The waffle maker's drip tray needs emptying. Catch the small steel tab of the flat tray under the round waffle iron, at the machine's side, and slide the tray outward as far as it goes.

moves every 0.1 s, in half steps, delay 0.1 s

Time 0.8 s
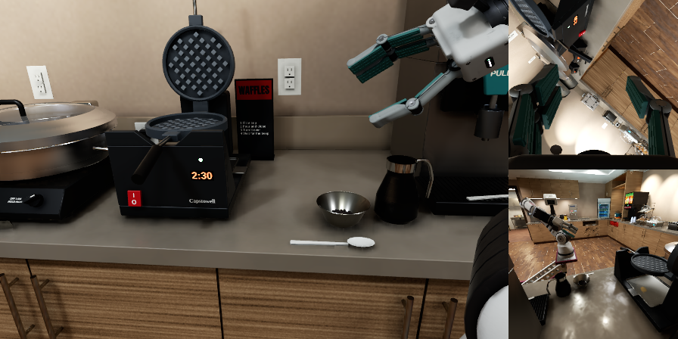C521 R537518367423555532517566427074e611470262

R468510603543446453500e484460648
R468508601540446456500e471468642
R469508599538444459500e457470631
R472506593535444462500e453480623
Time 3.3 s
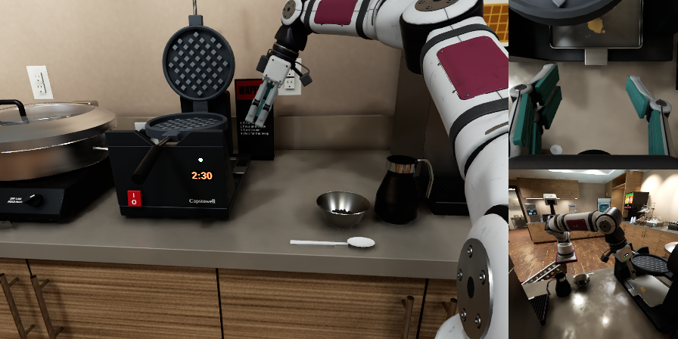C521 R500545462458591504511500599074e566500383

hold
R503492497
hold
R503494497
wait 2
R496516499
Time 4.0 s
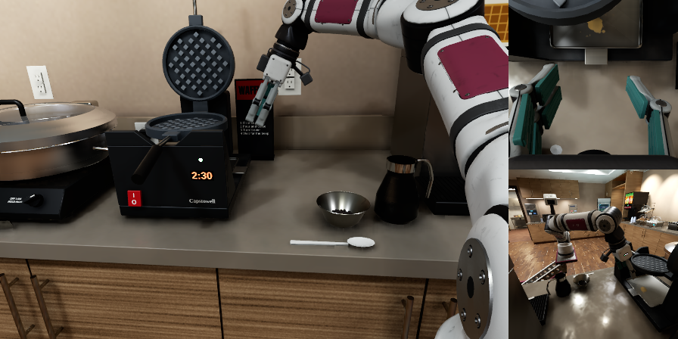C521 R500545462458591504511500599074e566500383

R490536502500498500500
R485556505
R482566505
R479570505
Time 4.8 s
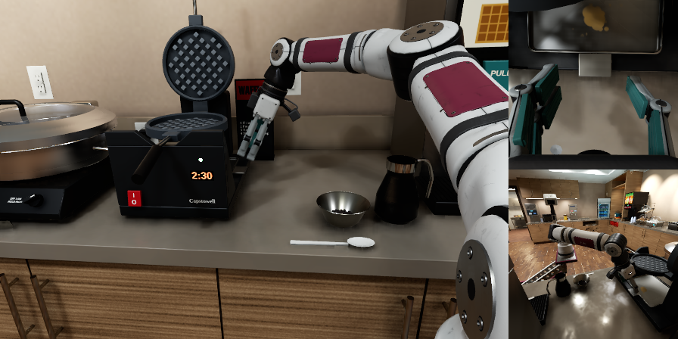C521 R493568464459591504509500600074e564511387

R483540501
R490526499
R491514498
hold
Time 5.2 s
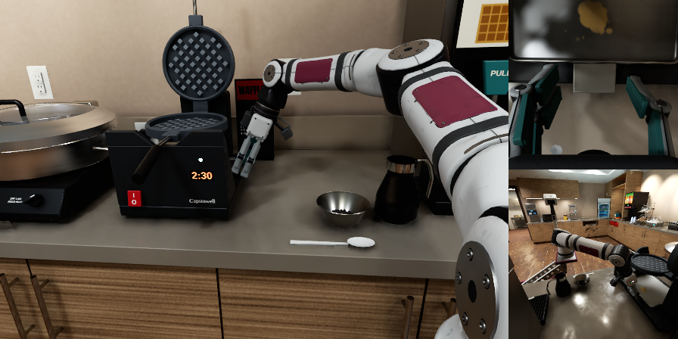C521 R489579465459591504509500600074e561516389

R500498497
R501496499
hold
R501496499500500500460
R501496499500500500460
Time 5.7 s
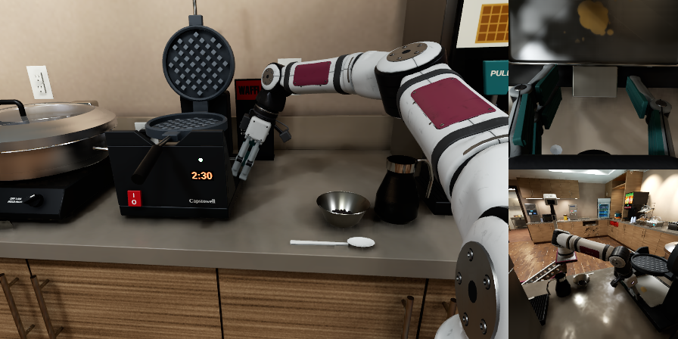C521 R488580465459591504509500600074e561517389

R501496499500500500460
R501496499500500500460
R501496496499500501490
R501496496499500501490
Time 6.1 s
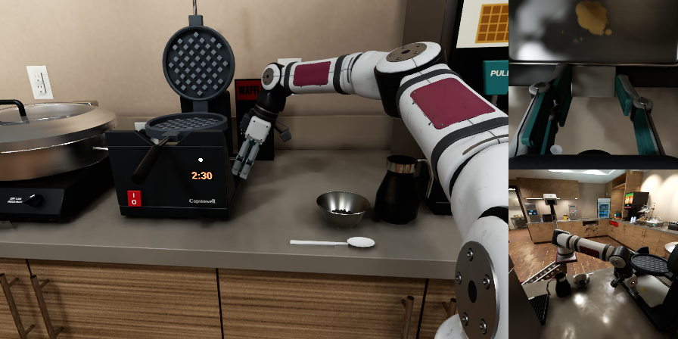C521 R488580465459591504509500600049e561517389

R503496494500500500490
R511496494
R522496493
R536496493
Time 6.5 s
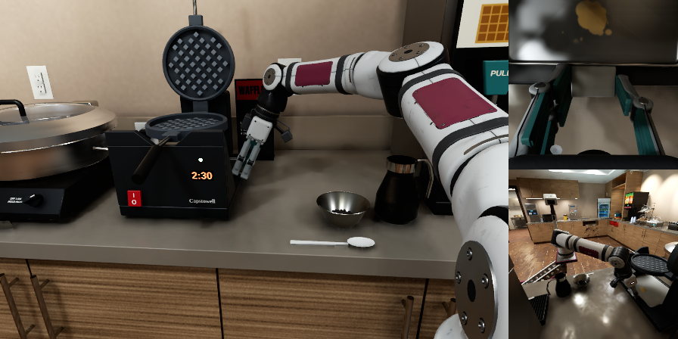C521 R489580465458591504509500600049e562517389

R546496491
R553496492
R556496492
R559496492
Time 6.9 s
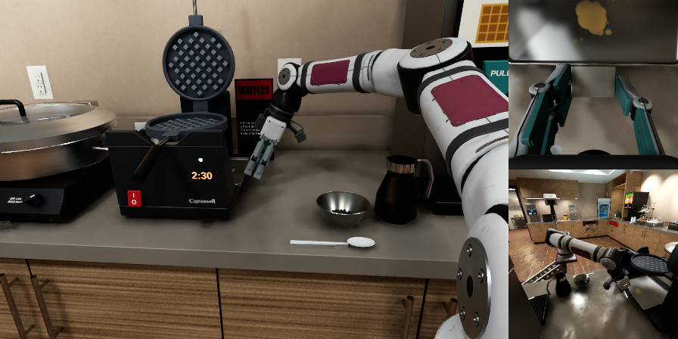C521 R499580464458591504509500600049e569516388

R558496493
R552496493
R545496495
R537496495
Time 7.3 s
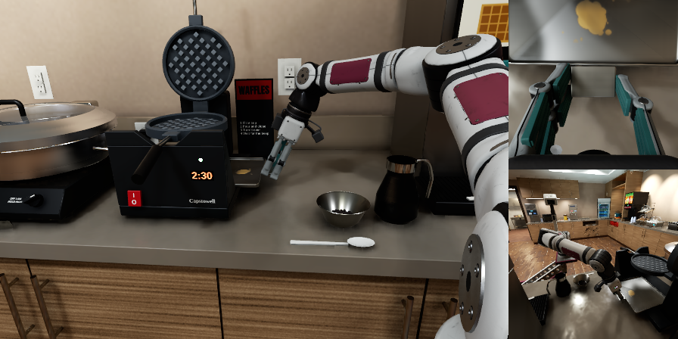C521 R509580463458591504509500600049e578515385

R527496497
R520496499
R514496499
R514496499
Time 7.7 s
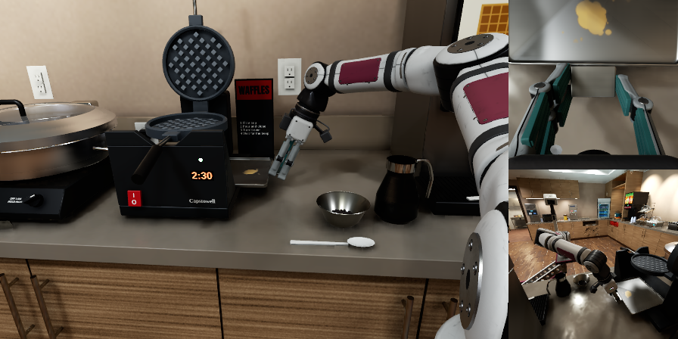C521 R513580462458590504509500600049e582515384

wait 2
R514496499500498497525
hold
R510496498499500499500
hold
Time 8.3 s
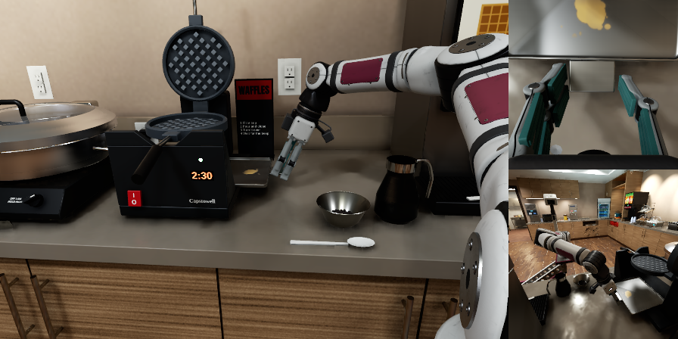C521 R515580463458591504509500600067e582515384

R499496499
hold
R503488497
R506474497501500499500
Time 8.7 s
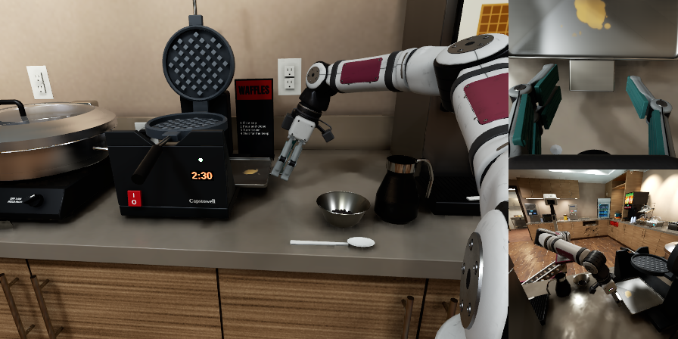C521 R514580463458591503509500600075e582515384

R510456498500500497500
R514438497500500497500
R517426496500500497500
R517422496500500494500
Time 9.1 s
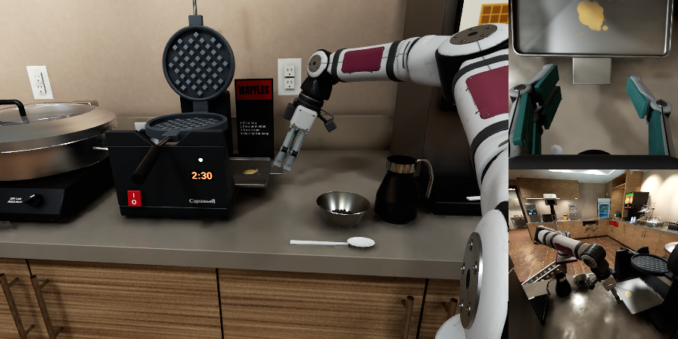C521 R516572462460592504509500600075e582510383

R514430497
R513442495500500497500
R510460498500500497500
R504480498
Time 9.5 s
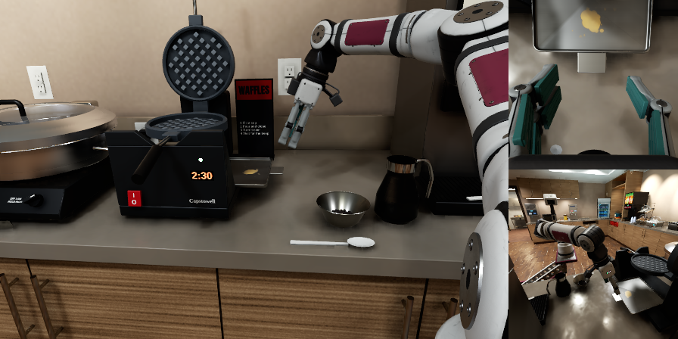C521 R520558462463593504509500600075e580504381

hold
hold
hold
hold
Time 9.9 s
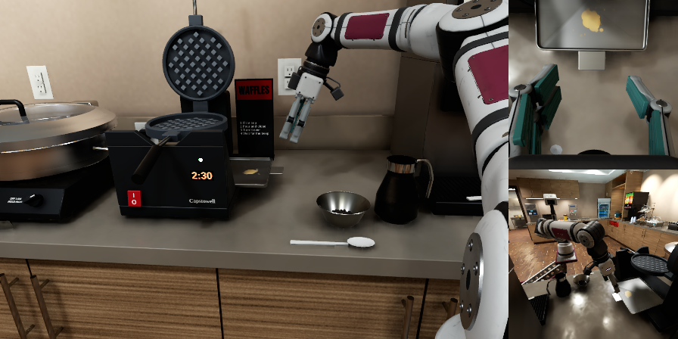C521 R520556462463593503509500600075e579503381

hold
hold
hold
hold
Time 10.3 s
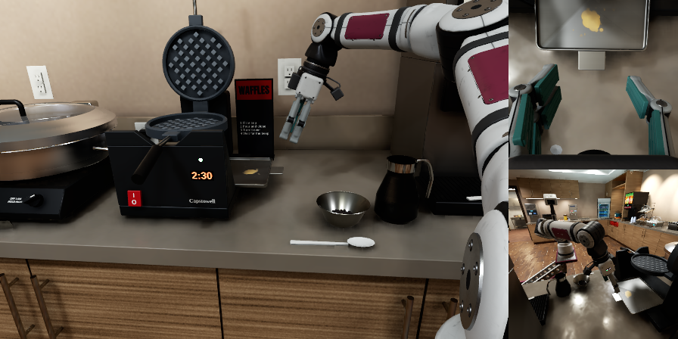C521 R520556462463593503509500600075e579503381

hold
hold
hold
hold
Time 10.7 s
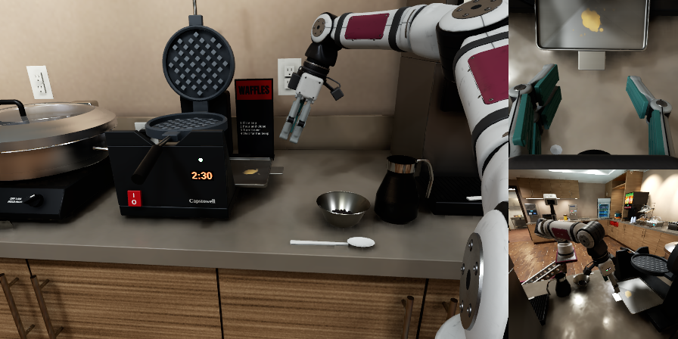C521 R520556462463593503509500600075e579503381

done
